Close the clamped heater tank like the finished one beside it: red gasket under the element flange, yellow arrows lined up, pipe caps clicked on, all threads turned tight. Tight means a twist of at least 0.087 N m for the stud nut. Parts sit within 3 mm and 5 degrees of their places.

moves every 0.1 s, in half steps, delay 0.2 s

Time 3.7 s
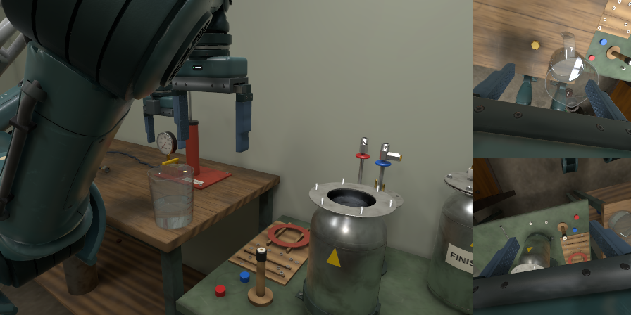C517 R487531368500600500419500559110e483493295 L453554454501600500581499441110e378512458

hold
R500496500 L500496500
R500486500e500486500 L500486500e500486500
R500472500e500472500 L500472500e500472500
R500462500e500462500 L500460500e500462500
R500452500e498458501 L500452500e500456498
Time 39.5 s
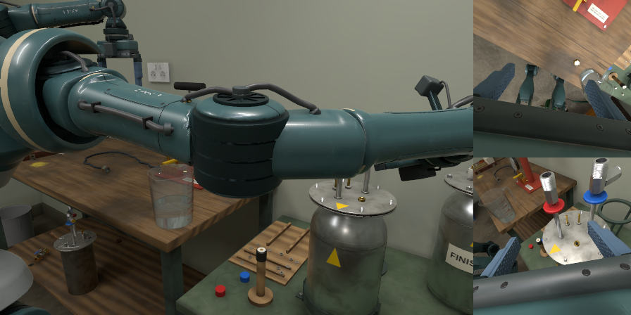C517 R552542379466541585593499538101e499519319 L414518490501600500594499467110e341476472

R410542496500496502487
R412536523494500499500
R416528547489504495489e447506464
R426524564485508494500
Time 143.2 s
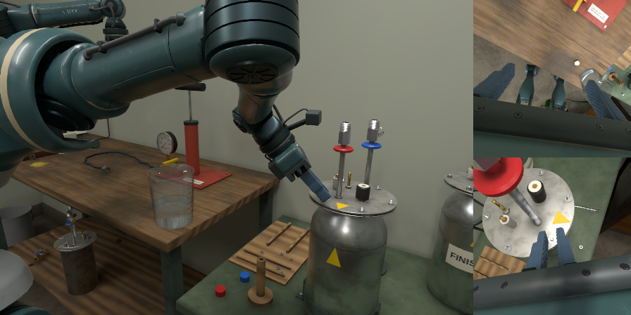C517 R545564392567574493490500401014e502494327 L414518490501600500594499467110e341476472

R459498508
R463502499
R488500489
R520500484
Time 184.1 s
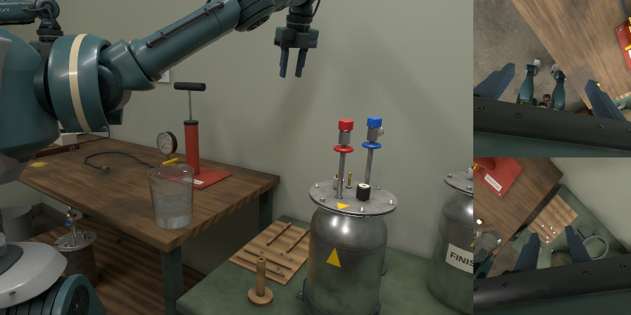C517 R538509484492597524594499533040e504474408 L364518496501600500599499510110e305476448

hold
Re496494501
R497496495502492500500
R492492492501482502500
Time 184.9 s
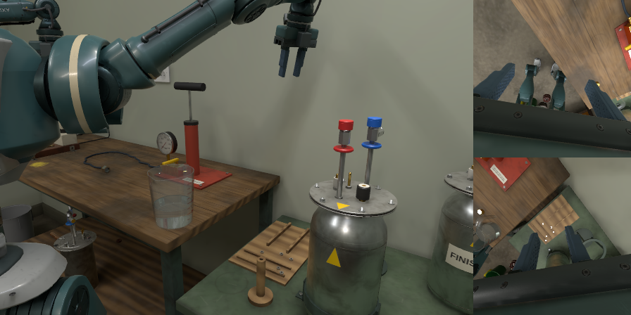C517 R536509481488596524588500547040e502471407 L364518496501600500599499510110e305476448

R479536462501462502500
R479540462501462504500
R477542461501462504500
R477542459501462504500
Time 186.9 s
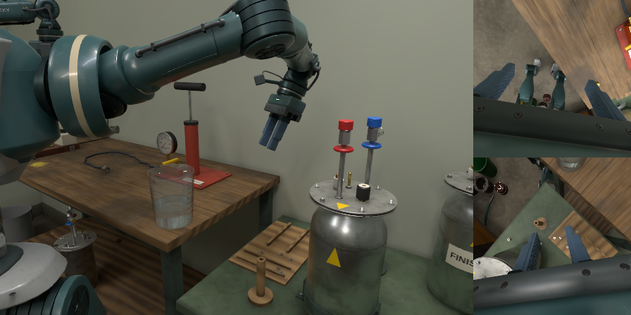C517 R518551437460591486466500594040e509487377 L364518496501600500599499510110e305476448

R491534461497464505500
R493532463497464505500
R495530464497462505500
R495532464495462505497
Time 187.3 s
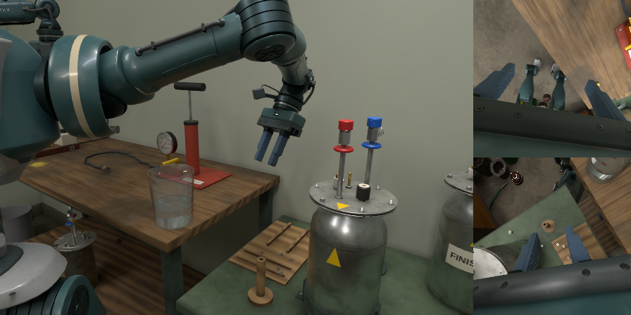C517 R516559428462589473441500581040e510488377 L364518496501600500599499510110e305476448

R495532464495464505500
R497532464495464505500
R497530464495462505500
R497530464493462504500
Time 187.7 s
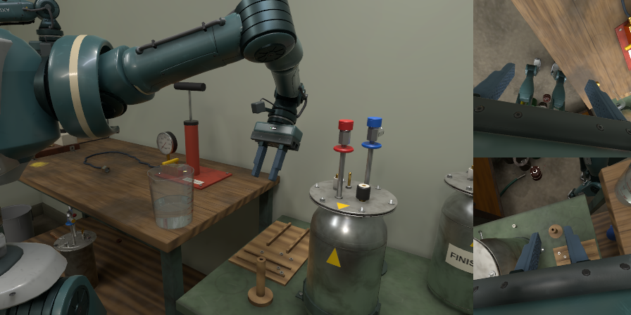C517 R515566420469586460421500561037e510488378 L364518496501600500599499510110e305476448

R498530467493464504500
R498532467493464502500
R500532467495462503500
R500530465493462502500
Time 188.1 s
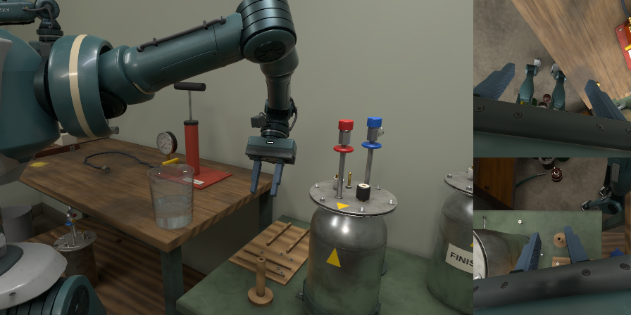C517 R514573413480583448407500537037e510488379 L364518496501600500599499510110e305476448

R500530465493464502500
R502532467494464500500
R504532468494464500500
R504532468494464500500
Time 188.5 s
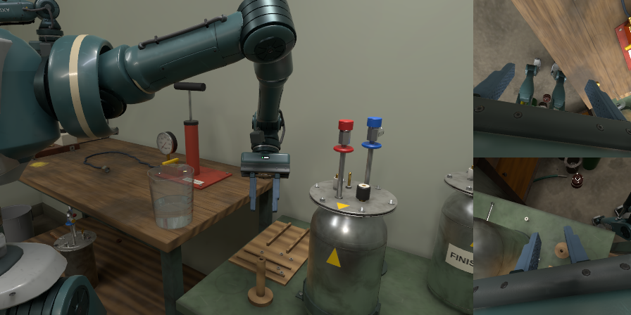C517 R514580405494580440400500509037e510488380 L364518496501600500599499510110e305476448

R504532466494462500500
R504532466494462499500
R506534467494464499500
R508536467492464498500
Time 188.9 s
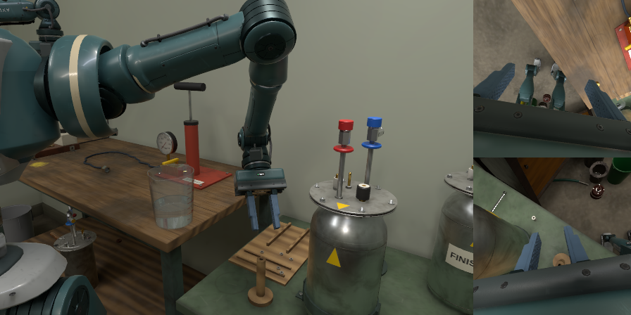C517 R515587398512577437402500480037e511488383 L364518496501600500599499510110e305476448

R513536466492462498500
R515536467495462497500
R517538465497464497500e506518516
R521542466495464497500e509528515
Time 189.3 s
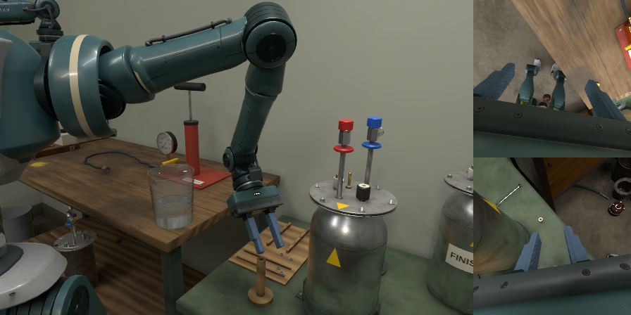C517 R517595390531573439411500454037e512490387 L364518496501600500599499510110e305476448

R525546465495462497500e509532523
R532548463497462497500
R538552462497462497500
R544556464497462495500
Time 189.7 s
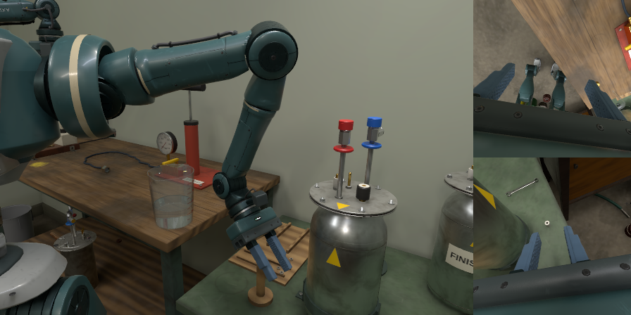C517 R522605382549570448427500431037e514496392 L364518496501600500599499510110e305476448

R552564464497462495500
R558568465499462496500
R556568473499464498500
R547566479499466498500
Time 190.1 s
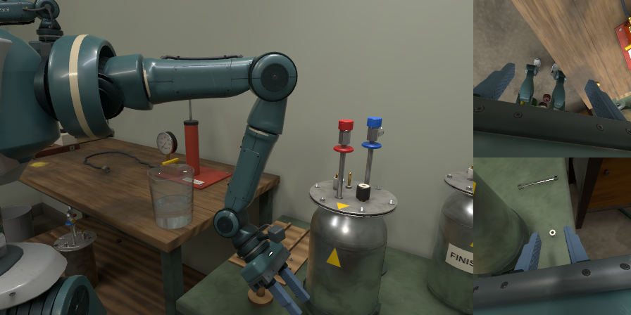C517 R533618373565566462450500414037e515507398 L364518496501600500599499510110e305476448

R530550489499474498500
R513532497500482498500
R504514501500490498500
R500504500
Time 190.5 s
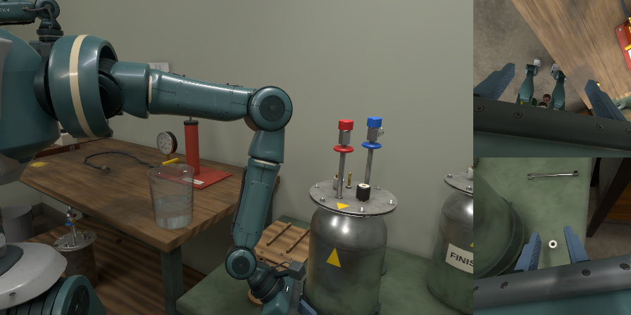C517 R542631369573565477470500405037e514523403 L364518496501600500599499510110e305476448

hold
hold
R499518504500502500491
R498534508500502500489
R498538508
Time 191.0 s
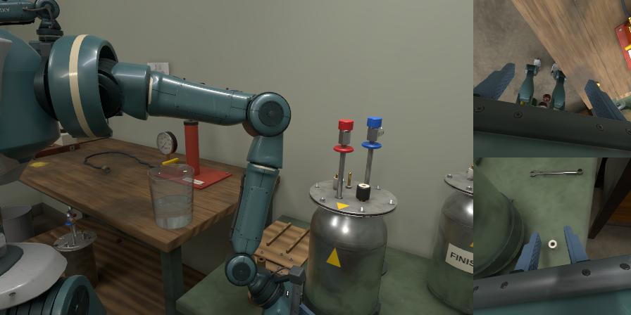C517 R542632369574564479473500404037e513526403 L364518496501600500599499510110e305476448

R501530504
R500518502
hold
hold
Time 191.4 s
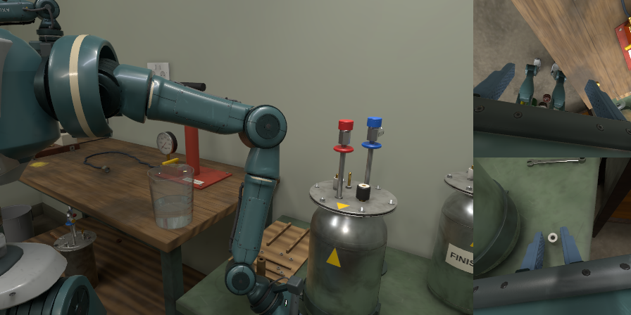C517 R542639371574564478472500404026e512533404 L364518496501600500599499510110e305476448

R500500498500500500474
hold
R500500500
hold
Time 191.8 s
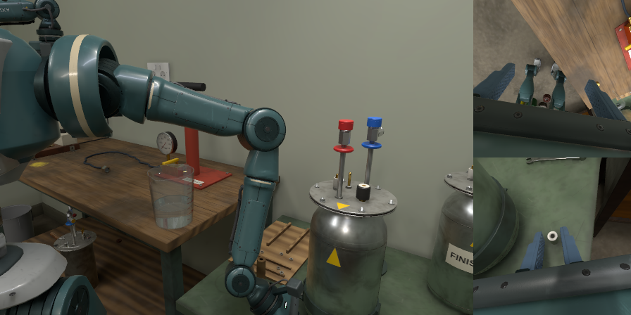C517 R542640371574564478472500404023e511534404 L364518496501600500599499510110e305476448

hold
hold
R500480500
R498458500500504500500
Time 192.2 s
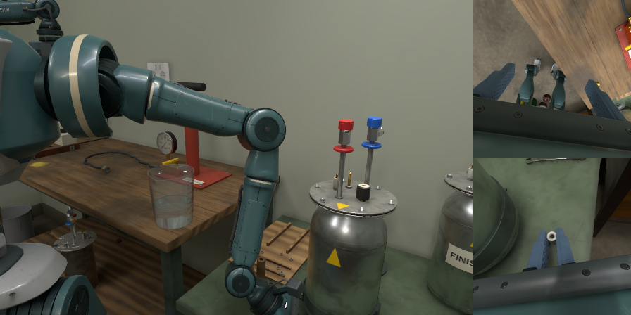C517 R542640371574564478472500404013e511534404 L364518496501600500599499510110e305476448

R491434504500510500500
R482416508500514500500
R475404510500516500500
R472400514500516500500
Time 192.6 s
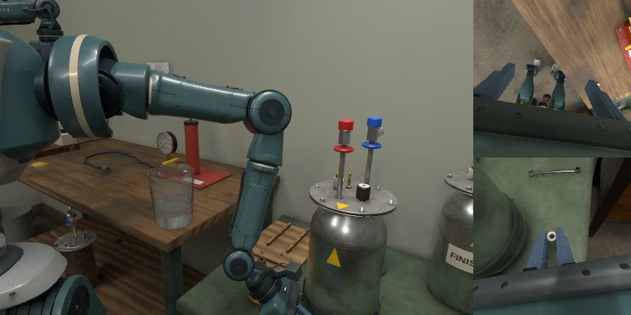C517 R540629371572564475467500406013e514525403 L364518496501600500599499510110e305476448

R471396517500518498500e496392458
R470396521500520498500
R471400524500520500500
R474400529498520500500
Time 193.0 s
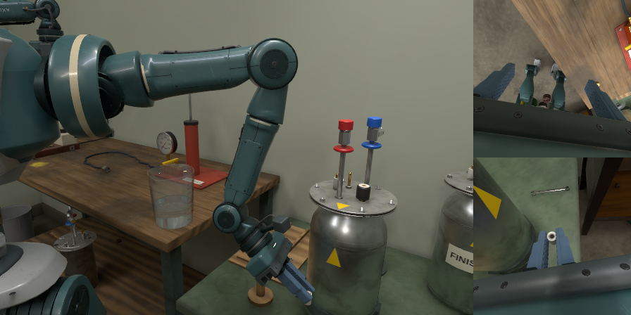C517 R534607375569564466455500410013e515502396 L364518496501600500599499510110e305476448

R477400535498522500500
R481402543500524500500
R489406551500528498500e464440462
R496410557499530498500e473460468
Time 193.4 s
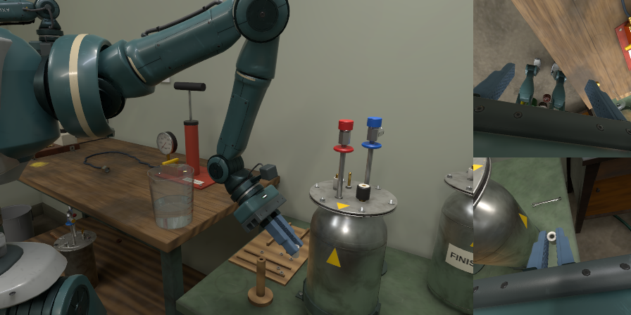C517 R528585382562564456442500418013e509481387 L364518496501600500599499510110e305476448

R503416563498530500500e483478479
R510420568498532500500e496492493
R521424571500534498500
R533432574500534498500
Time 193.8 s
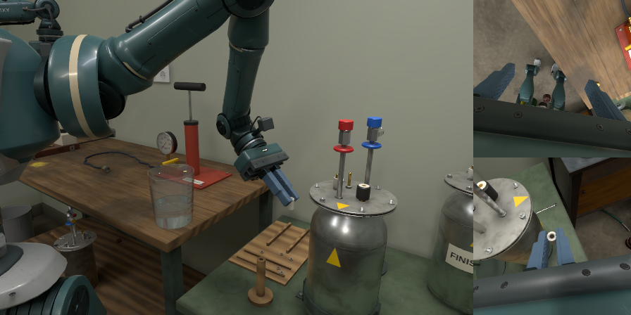C517 R527566394552564443426500433013e502471380 L364518496501600500599499510110e305476448

R547440569500536500500
R563448561498536500500e516516551
R581460541498530500500e511512554
R593474517500524500500e508510551
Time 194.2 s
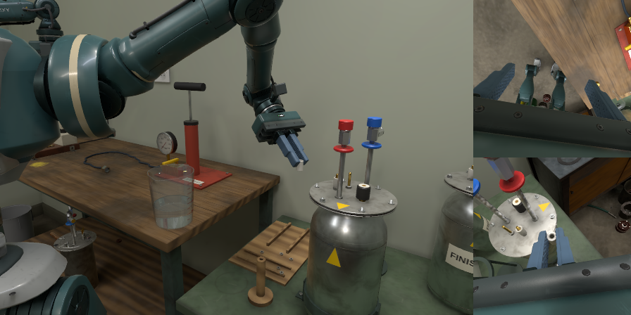C517 R535551409535565432411500454013e505474384 L364518496501600500599499510110e305476448

R598492496500520498500e511518540
R591510483500516498500
R565524481500512498500
R538530487500508498500
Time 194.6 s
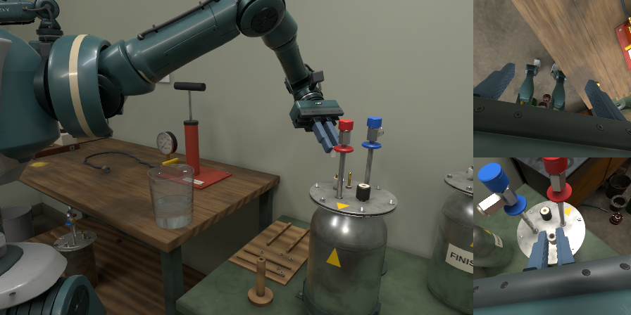C517 R555547412522564427404500471013e507477395 L364518496501600500599499510110e305476448

R516520494
hold
R500500498
hold
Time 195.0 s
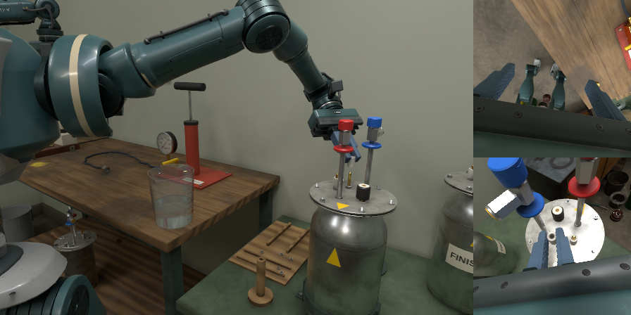C517 R562551410518565426403500476013e510484398 L364518496501600500599499510110e305476448

R500502500
R500508498
R499516496
R499524496
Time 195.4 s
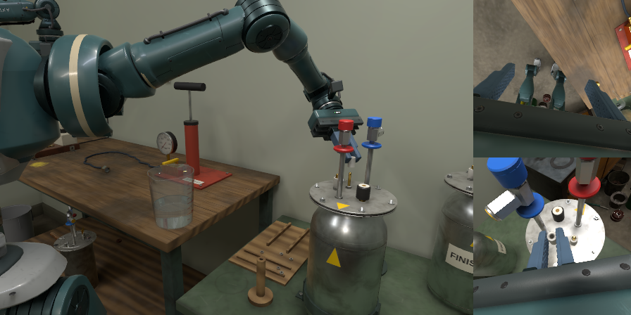C517 R562552410519565426403500476013e510483397 L364518496501600500599499510110e305476448

R499528498
R500528500
R501536502
R501530502
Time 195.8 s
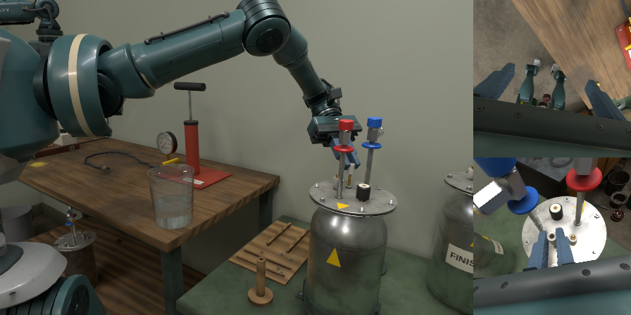C517 R561556409519564426403500476013e511485398 L364518496501600500599499510110e305476448

R501526502
R501516502
R501506502
hold
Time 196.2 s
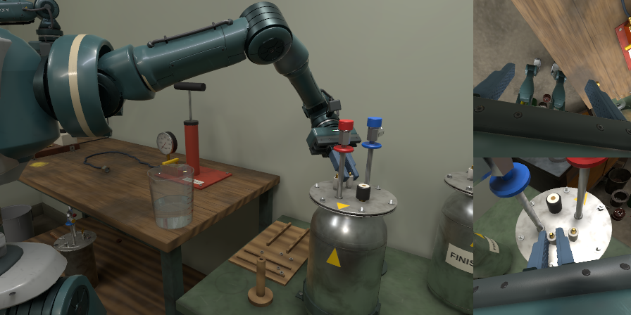C517 R562562409518564426403500476013e512489399 L364518496501600500599499510110e305476448

hold
R501504502500500500510
R501504502500500500509
hold
hold
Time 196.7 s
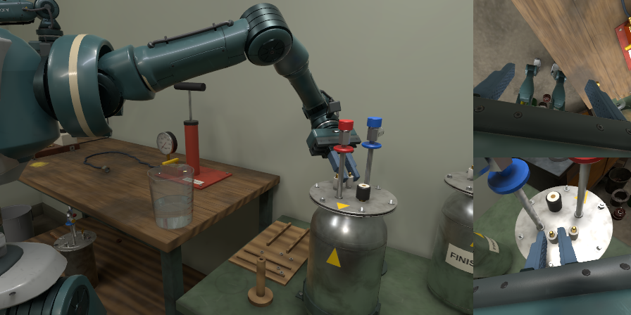C517 R562563409518564426403500476022e512489399 L364518496501600500599499510110e305476448

R500490502
R498474508
R497464512500496500500
R499464512500492500500
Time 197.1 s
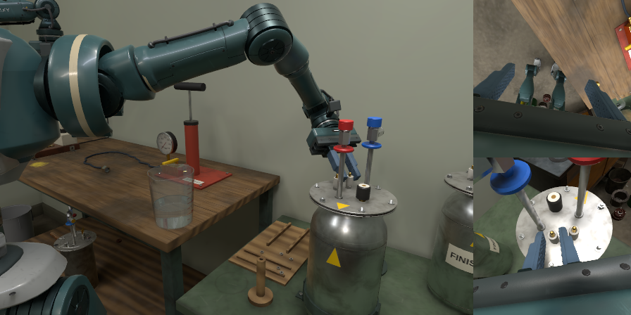C517 R562561410518564426403500476022e512489399 L364518496501600500599499510110e305476448

R500472516500484500500
R501484529498474500500
R501496539498468500500
R501508548498466500500
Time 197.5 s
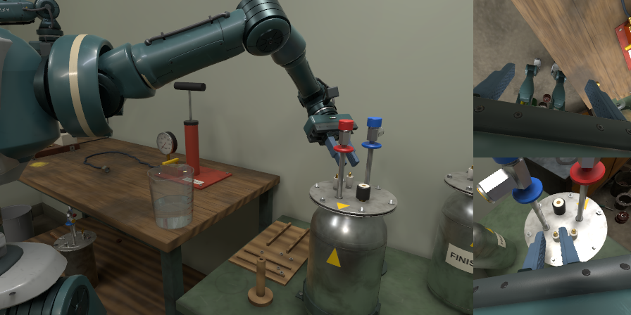C517 R561554413526564428406500467022e510485398 L364518496501600500599499510110e305476448

R499520553498464500500
R497528555498462500500
R497534555498462500504
R493538552500462500500
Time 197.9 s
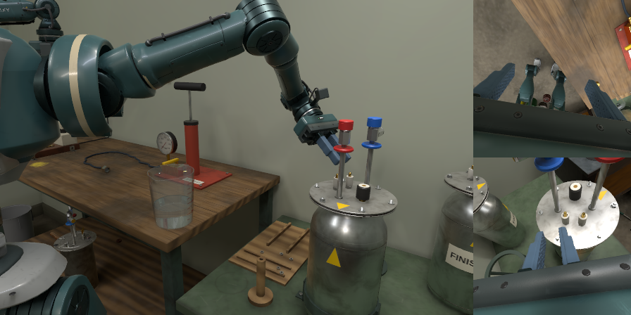C517 R561557424544562436418500443022e510485399 L364518496501600500599499510110e305476448

R490544549500464502503
R487548544501464502500
R484552539501462502500
R481554536501462502500
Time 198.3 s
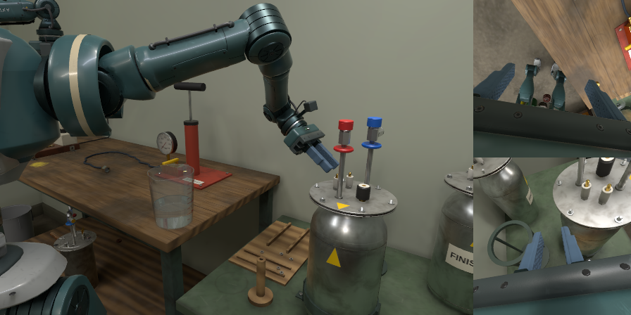C517 R559565435560562450436500423029e512489402 L364518496501600500599499510110e305476448

R479558534501464502505
R478562532501464504500
R475566527501462504500
R471568526503462503500
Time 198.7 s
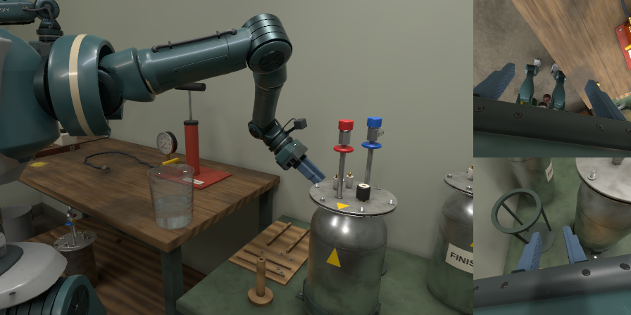C517 R555577443571563469460500408034e512493403 L364518496501600500599499510110e305476448

R471570524501464502505
R469572523500464502500
R469574523500462500500
R470576521502462500500
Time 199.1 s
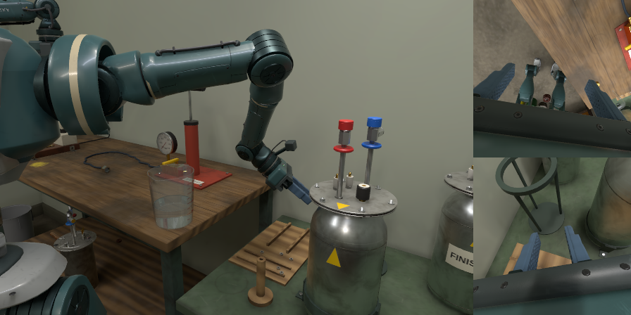C517 R549592448575565490487500401039e514499404 L364518496501600500599499510110e305476448

R468578519502462500500
R468578519500462498500
R471578517500464498500
R473578518500464500500
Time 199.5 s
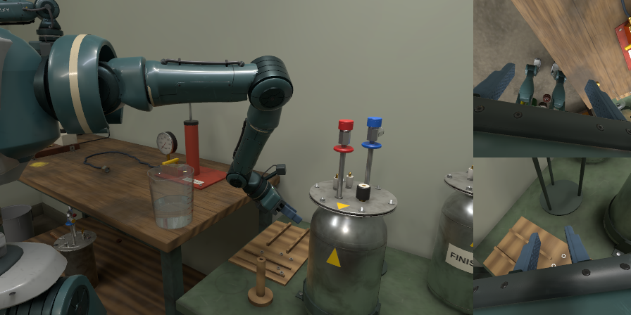C517 R542609452576564512516500401039e515511405 L364518496501600500599499510110e305476448

R476574515500462498500
R479572511502464499500
R486560507502470500500
R493544504500478500500
